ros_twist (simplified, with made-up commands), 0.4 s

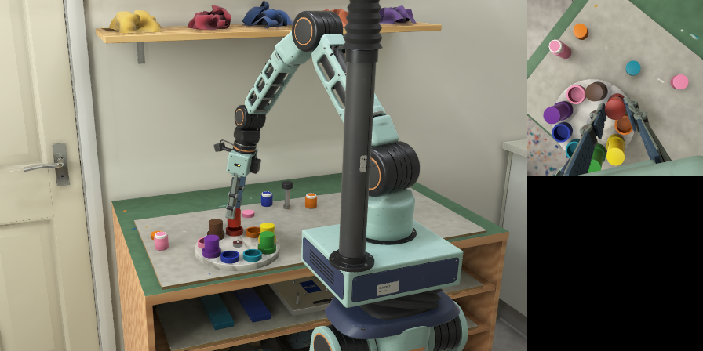R 524 192 965, 11 15 -98, 82 -57 0, 39. Base. Camera -1020 667 1607, 89 -33 -32, -35 -94 0

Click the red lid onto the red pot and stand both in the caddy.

twist: {linear: {x: 0.003, y: -0.005, z: -0.022}, angular: {x: 0.00, y: 0.00, z: 0.00}}
gripper: {position: 0.026}
cmd_vel: {linear: {x: 0.000, y: 0.000}, angular: {z: 0.000}}
